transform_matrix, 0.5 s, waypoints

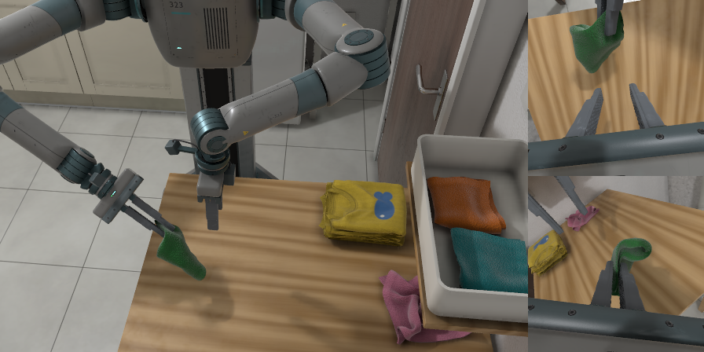R 617 -58 149, 34 79 -51, 63 -60 -50, 11. L 623 62 220, 0 -5 -100, -100 7 0, 49. Base. Camera 1388 198 1184, -68 -2 -74, -2 100 -1
right matrix: 0.699 0.629 0.340 0.617 0.151 -0.595 0.789 -0.058 0.699 -0.501 -0.511 0.149; gripper: 0.011
left matrix: -0.068 -0.998 -0.001 0.623 -0.996 0.068 -0.052 0.062 0.052 -0.002 -0.999 0.220; gripper: 0.049
base: 0.000 0.000 0.000

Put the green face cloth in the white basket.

right matrix: 0.498 0.851 0.166 0.604 0.490 -0.434 0.756 -0.033 0.716 -0.296 -0.633 0.154; gripper: 0.006
